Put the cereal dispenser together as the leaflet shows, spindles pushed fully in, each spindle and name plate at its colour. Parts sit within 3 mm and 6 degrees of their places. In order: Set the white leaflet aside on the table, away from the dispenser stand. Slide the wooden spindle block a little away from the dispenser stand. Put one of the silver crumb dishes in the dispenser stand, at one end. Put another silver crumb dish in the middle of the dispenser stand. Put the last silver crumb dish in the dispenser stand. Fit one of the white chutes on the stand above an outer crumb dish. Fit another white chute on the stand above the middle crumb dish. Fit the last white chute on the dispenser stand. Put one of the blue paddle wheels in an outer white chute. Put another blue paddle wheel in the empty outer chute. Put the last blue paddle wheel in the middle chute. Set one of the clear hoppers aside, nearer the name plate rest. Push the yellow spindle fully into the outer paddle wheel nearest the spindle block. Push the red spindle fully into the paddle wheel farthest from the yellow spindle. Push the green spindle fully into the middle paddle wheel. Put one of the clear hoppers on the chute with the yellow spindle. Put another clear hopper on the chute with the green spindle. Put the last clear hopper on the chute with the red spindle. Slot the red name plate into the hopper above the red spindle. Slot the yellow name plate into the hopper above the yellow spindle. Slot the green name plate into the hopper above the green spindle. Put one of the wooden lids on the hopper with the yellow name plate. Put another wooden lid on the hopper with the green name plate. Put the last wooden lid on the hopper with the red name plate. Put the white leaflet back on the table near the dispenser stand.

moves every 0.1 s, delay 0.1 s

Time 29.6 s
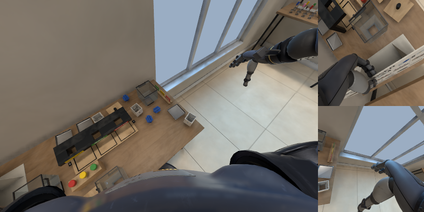C559 R588591346500600500484500599096t515488623i521606624m504606625r487607622l472604602e598483271 L303647219446572457445431453014t515468624i524440624m508439624r491459558l479462555e365547197

hold
L501499501t500501500r500500502l500499503
L503497502r500500502
L505494504r500500502
L508489506r500500502
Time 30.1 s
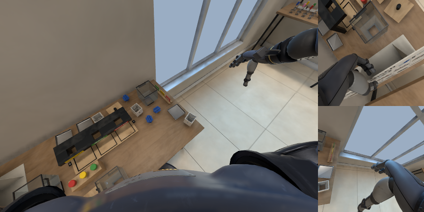C559 R588591346500600500484500599096t515488623i521606624m504606625r487607622l472604602e598483271 L303646219446572457445431453022t515472624i524435625m507435625r490459564l478461559e365547196

L511486508
L511485509r500501501
L510486508r500501501
L506492505
hold
